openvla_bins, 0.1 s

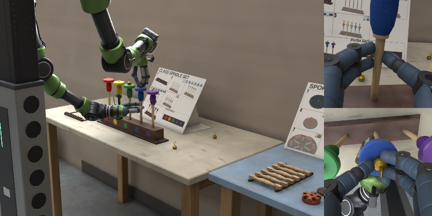R -105 -117 2249, 3 97 22, 67 15 -72, 7, tips 0 -13 144, 12 12 146, -12 12 146. L -109 -4 2275, 82 -16 55, 57 22 -79, 6, tips 0 13 145, 12 -11 146, -12 -11 147. Base. Camera 740, 0 -96 -26

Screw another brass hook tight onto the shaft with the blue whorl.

129 128 128 128 163 138 0 128 128 128 128 128 128 128 128 128 128 128 128 128 119 125 0 128 128 128 128 128 128 128 128 128 128 128 128
